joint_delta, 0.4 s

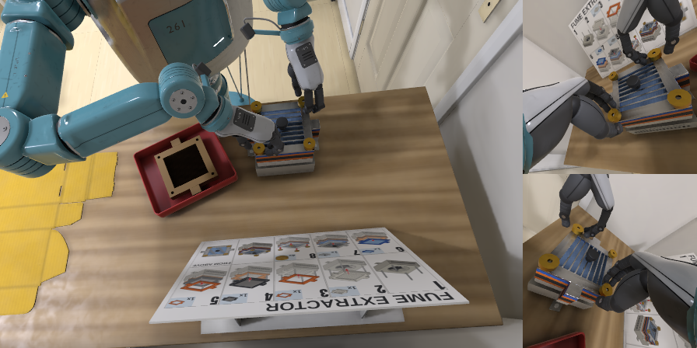R joints 96 37 -84 114 -113 64 -144, 503 -52 128, 0 -1 -100, 71 71 0, 32, tips 16 24 124, 23 71 125, 6 71 126. L joints 82 35 -70 130 46 -100 76, 466 96 128, 0 -1 -100, -99 11 0, 32, tips 13 -23 124, 24 -70 125, 6 -71 125. Torso joints 227. Base. Camera 778 -172 705, -35 14 -92, 56 82 -9

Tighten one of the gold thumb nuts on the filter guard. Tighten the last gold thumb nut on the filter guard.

R500503502485533482438501t499499500i500500500m500500500 L502483495497486466537501t502500500i500500500m500501500 B500500500
